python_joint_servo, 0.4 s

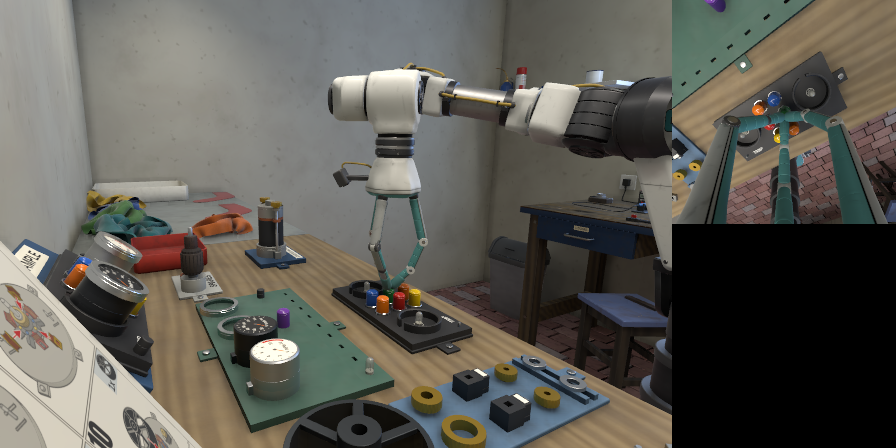R joints 116 53 -111 110 -81 81 17, 472 -189 901, 0 0 -100, -79 -61 0, 0, tips 0 -5 199, 6 3 199, -4 3 199. Torso joints 278. Camera 746 387 1126, -30 -93 -20, -95 30 1
arm.servo_j([2.018, 0.921, -1.944, 1.922, -1.411, 1.421, 0.289])
arm.gripper.move(0.000)
arm.move_thumb(0.000, -0.005, 0.199)
arm.move_index(0.006, 0.003, 0.199)
arm.move_middle(-0.004, 0.003, 0.199)
torso.move(0.278)

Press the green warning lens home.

arm.servo_j([2.052, 0.962, -1.948, 1.995, -1.400, 1.437, 0.318])
arm.move_thumb(0.000, 0.001, 0.198)
arm.move_index(-0.005, -0.002, 0.196)
arm.move_middle(0.005, -0.003, 0.197)
torso.move(0.280)
